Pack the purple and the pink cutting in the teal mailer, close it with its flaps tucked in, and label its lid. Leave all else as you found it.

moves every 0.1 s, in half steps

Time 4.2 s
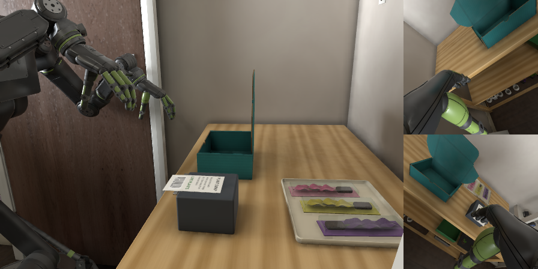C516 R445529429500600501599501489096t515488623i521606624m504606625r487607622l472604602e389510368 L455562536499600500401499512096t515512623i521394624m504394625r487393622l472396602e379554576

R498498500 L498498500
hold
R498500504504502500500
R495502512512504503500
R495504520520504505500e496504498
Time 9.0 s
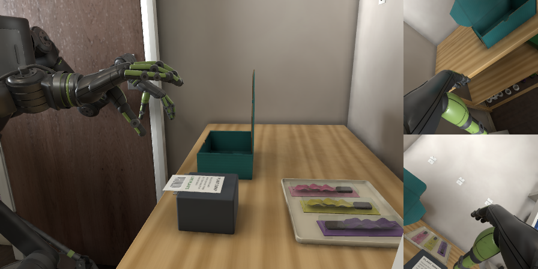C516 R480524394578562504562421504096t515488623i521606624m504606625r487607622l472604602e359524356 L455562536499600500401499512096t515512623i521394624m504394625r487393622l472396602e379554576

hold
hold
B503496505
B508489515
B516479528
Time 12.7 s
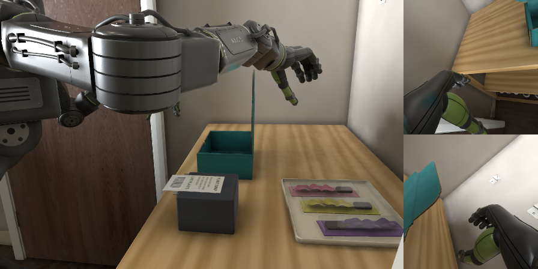C516 R556525435548583529546448572063t515509624i521587626m504587625r488586622l473587609e484502337 L461562540499600500410499456096t515512623i521394624m504394625r487393622l472396602e375554533

R513544485471480512500t500510500i500495500m500498500r500499500
R515550481471480512500t499500500i500498500
R517554479471480512500t500498500
R517560477473478512500
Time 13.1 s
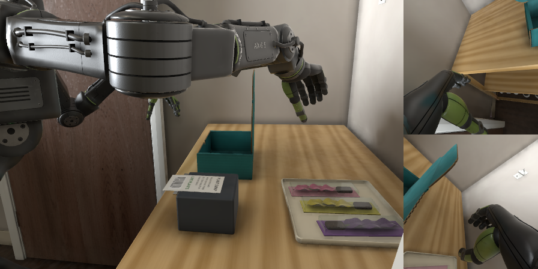C516 R560537430537591517538468587059t515511625i521584626m504585625r488585622l472587609e488500341 L461562540499600500410499456096t515512623i521394624m504394625r487393622l472396602e375554533

R519564475473476510500
R520570471473476510500
R522572471475476511500
R520570471477476511500
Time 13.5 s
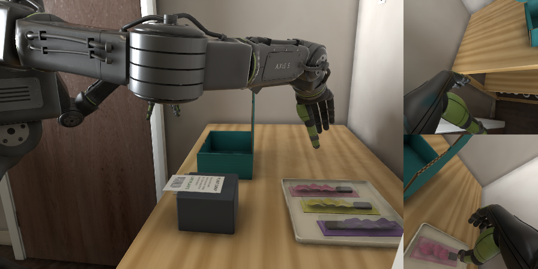C516 R564552424527596505524488596061t515509624i521585626m504585625r488585622l472587609e491503348 L461562540499600500410499456096t515512623i521394624m504394625r487393622l472396602e375554533

R516564471481476509500e518518543
R510550475488480507500e514512535
R503534480492484506500
R499516490
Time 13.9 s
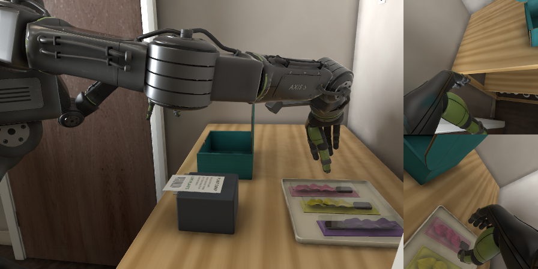C516 R567563419521598499511498599061t515509624i521585626m504585625r488585622l472587609e494507355 L461562540499600500410499456096t515512623i521394624m504394625r487393622l472396602e375554533

hold
hold
R504520504t500501500
R508542506t500500499m500499500
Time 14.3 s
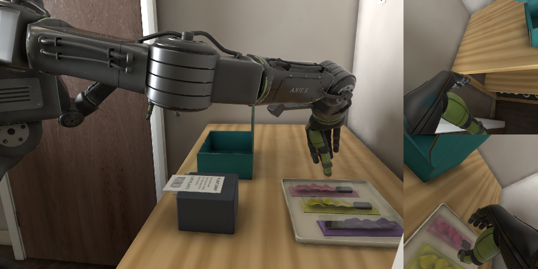C516 R567566418521598498509500600061t515509624i521585626m504585625r488585622l472587609e495508357 L461562540499600500410499456096t515512623i521394624m504394625r487393622l472396602e375554533

R508552508t500500499
R508546506498500498500t500499500
R504534502
R500524500t500500501
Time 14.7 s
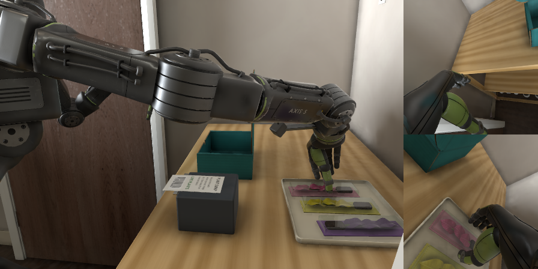C516 R569576420521598498509500600061t515509624i521585626m504584625r488585622l472587609e495513362 L461562540499600500410499456096t515512623i521394624m504394625r487393622l472396602e375554533

R498520500
R498516502
R500508500
R498506498
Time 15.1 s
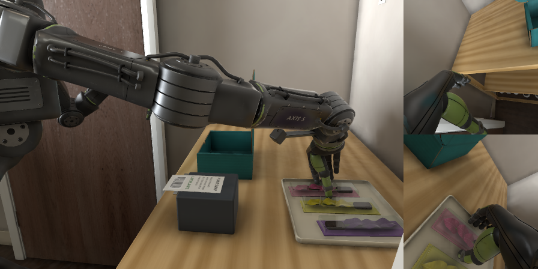C516 R569579420521598498509500600060t515509625i521584626m504584625r488585622l472587609e495515363 L461562540499600500410499456096t515512623i521394624m504394625r487393622l472396602e375554533

hold
hold
R498500500
R498494500i500501500
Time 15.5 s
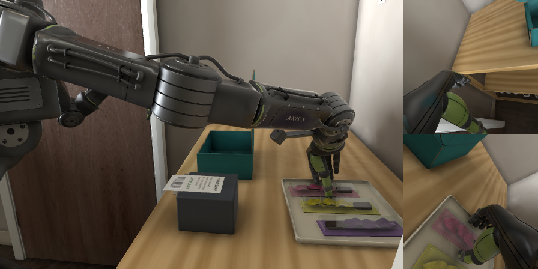C516 R569579420521598499509499600060t515509625i521584626m504584625r488585622l472587609e495515363 L461562540499600500410499456096t515512623i521394624m504394625r487393622l472396602e376554533

R498494494
R499496488
R497502490
R496506494
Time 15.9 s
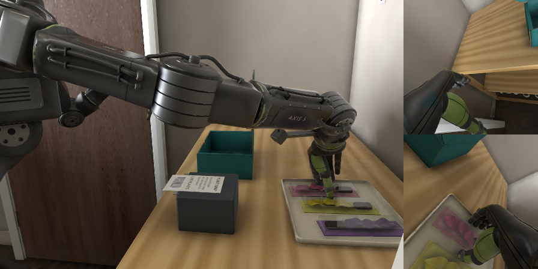C516 R569579418521598498509500600061t515509625i521585626m504584625r488585622l472587609e495514362 L461562540499600500410499456096t515512623i521394624m504394625r487393622l472396602e375554533

R496506498500498500500i500499500
R498506498
hold
hold
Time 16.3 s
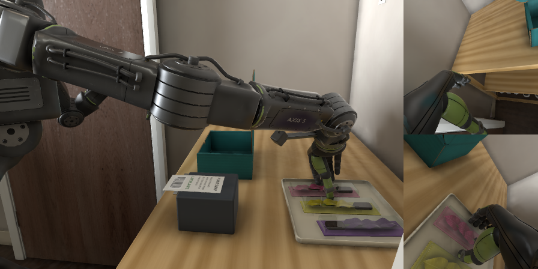C516 R569579418521598499508499600061t515509625i520585625m504584625r488585622l472587609e495515363 L461562540499600500410499456096t515512623i521394624m504394625r487393622l472396602e375554533

R498500500i501498500
R498494500
R498494496
R497496490
